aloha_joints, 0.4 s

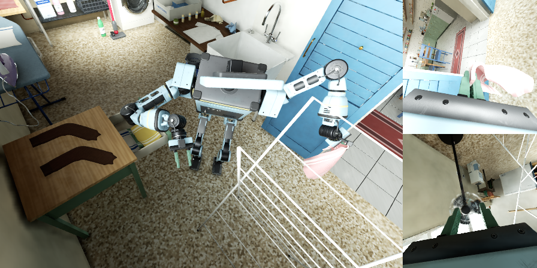R joints 95 50 -54 137 35 -72 54, 540 -134 968, 82 38 -43, -42 91 0, 44. L joints 51 139 -64 127 52 -66 -119, 169 736 932, -22 82 -52, 38 -42 -82, 4. Torso joints 309. Base. Camera 960 -61 1806, -59 -3 -81, -18 98 10
[0.892, 2.432, -1.125, 2.217, 0.905, -1.156, -2.068, 0.03, 1.651, 0.864, -0.946, 2.385, 0.608, -1.262, 0.937, 0.40, 0.309, 0.000, 0.000, 0.000]

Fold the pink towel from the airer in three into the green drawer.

[0.963, 2.422, -1.104, 2.203, 1.015, -1.171, -2.135, 0.03, 1.647, 0.865, -0.947, 2.386, 0.604, -1.260, 0.938, 0.40, 0.310, 0.000, 0.000, 0.000]
